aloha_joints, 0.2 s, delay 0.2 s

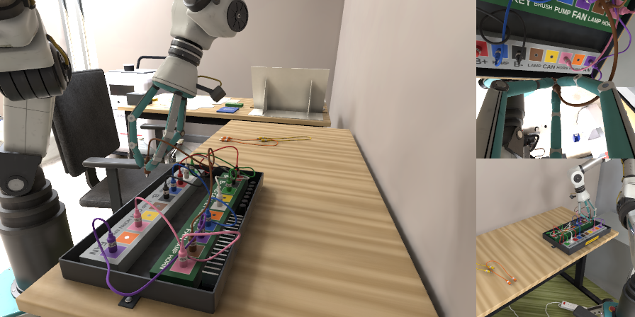R joints 22 132 -16 128 -53 84 -11, 271 -365 140, -40 -6 -92, -78 -50 37, 8, tips 0 -10 198, 9 4 198, -9 6 199. Torso joints 153. Base. Camera 187 -887 346, 44 82 -36, 89 -46 2
[0.381, 2.310, -0.276, 2.227, -0.920, 1.472, -0.199, 0.04, 0.000, -0.010, 0.198, 0.009, 0.004, 0.198, -0.009, 0.006, 0.199, 0.153, 0.000, 0.000, 0.000]

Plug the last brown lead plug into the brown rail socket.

[0.183, 2.285, -0.167, 2.280, -1.033, 1.330, 0.166, 0.05, 0.000, 0.004, 0.193, -0.011, -0.006, 0.189, 0.012, -0.007, 0.189, 0.153, 0.000, 0.000, 0.000]
